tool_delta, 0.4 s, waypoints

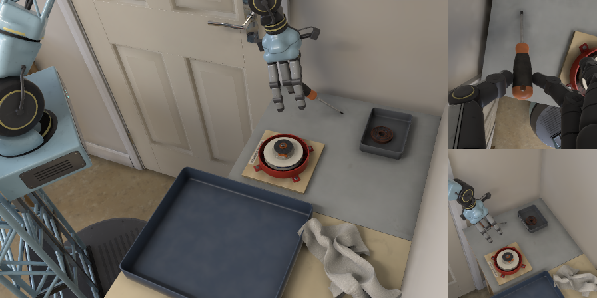R 87 817 962, 24 97 -7, -26 -1 -97, 27, tips 0 -26 176, 30 94 177, 0 24 178, -30 94 177. Base. Camera 936, -11 74 66, 99 14 0

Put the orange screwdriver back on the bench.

R461500542500484500485t500506498i500502499m500492498r500502499 B500500500
